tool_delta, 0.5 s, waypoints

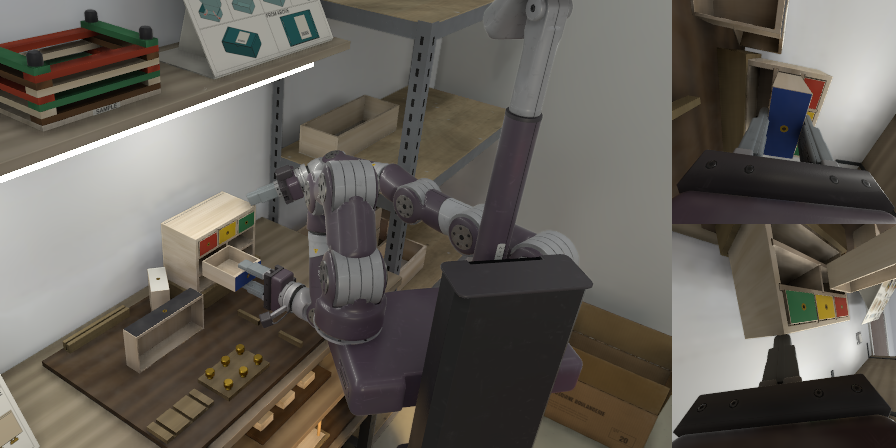R -143 807 1451, -90 38 -20, 21 0 -98, 0. L -138 905 1263, -83 1 56, -1 -100 1, 40. Base. Camera 1042, 4 51 86, 100 -8 0

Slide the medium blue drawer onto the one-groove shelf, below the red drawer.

R507501503500502501501 L499500516500500500490 B500500500
